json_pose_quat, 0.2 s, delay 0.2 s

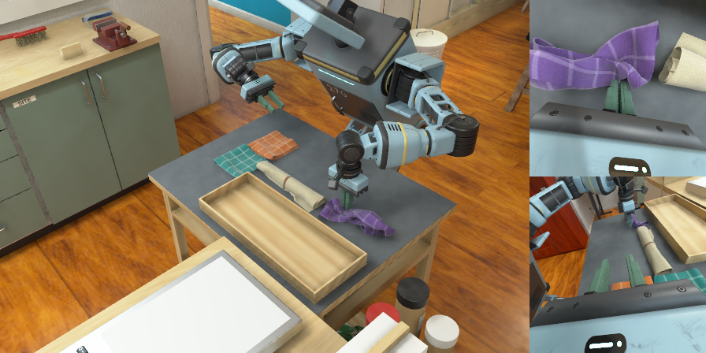R 449 -15 1011, 0 94 -34, 100 -1 0, 30. L 517 368 865, 0 1 -100, -1 -100 -1, 2. Base. Camera 1408 1125 1890, -48 -62 -62, -76 65 -6
{"right": {"position": [0.449, -0.015, 1.011], "rotation": [0.406, -0.582, -0.577, -0.406], "gripper": 0.030}, "left": {"position": [0.517, 0.368, 0.865], "rotation": [0.003, -1.000, 0.005, 0.002], "gripper": 0.002}, "base": [0.000, 0.000, 0.000]}

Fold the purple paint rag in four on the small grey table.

{"right": {"position": [0.450, -0.014, 1.011], "rotation": [0.405, -0.582, -0.576, -0.406]}, "left": {"position": [0.514, 0.368, 0.877], "rotation": [-0.001, -1.000, 0.005, 0.001], "gripper": 0.005}}
